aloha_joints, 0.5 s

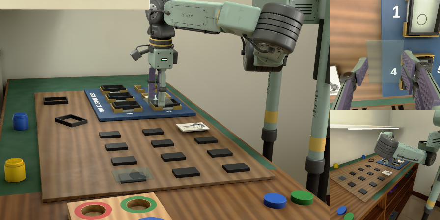R joints -72 106 73 136 65 86 -66, 540 -20 875, 0 -8 -100, -1 -100 8, 55. Torso joints 580. Base. Camera 899 1250 1209, -28 -92 -27, -96 28 2
[-1.255, 1.845, 1.275, 2.366, 1.134, 1.500, -1.145, 0.46, 0.580, 0.000, 0.000, 0.000]

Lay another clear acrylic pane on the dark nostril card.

[-0.940, 1.900, 1.281, 2.401, 1.127, 1.369, -1.489, 0.42, 0.579, 0.000, 0.000, 0.000]
